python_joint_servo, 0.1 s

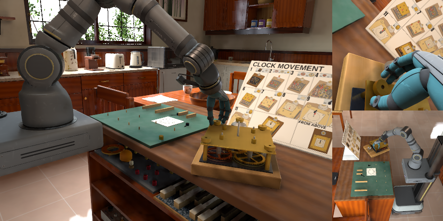R joints 24 33 -25 102 71 38 -93, 459 -286 101, 0 1 -100, 100 -7 0, 33, tips 13 17 105, 20 62 105, 5 62 105. Torso joints 594. Base. Camera -142 -713 323, 65 71 -26, 74 -67 1
arm.servo_j([0.422, 0.573, -0.439, 1.782, 1.236, 0.656, -1.629])
arm.gripper.move(0.033)
arm.move_thumb(0.013, 0.017, 0.105)
arm.move_index(0.020, 0.062, 0.105)
arm.move_middle(0.005, 0.062, 0.105)
torso.move(0.594)
base.move(0.000, 0.000, 0.000)

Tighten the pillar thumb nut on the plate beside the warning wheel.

arm.servo_j([0.421, 0.573, -0.439, 1.783, 1.236, 0.656, -1.630])
arm.gripper.move(0.024)
arm.move_thumb(0.013, 0.023, 0.105)
arm.move_index(0.020, 0.058, 0.106)
arm.move_middle(0.005, 0.057, 0.105)
